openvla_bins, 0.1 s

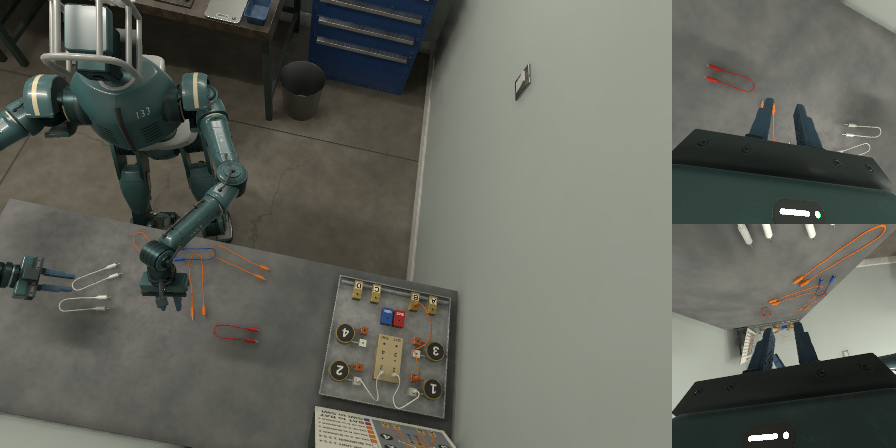R -774 170 1185, 74 23 63, -6 -91 41, 28. L -459 228 1140, -11 72 68, -99 -5 -11, 30. Base. Camera 2203, 12 -41 -91

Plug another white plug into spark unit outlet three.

128 128 128 128 128 128 64 128 128 128 128 128 128 69 127 126 128
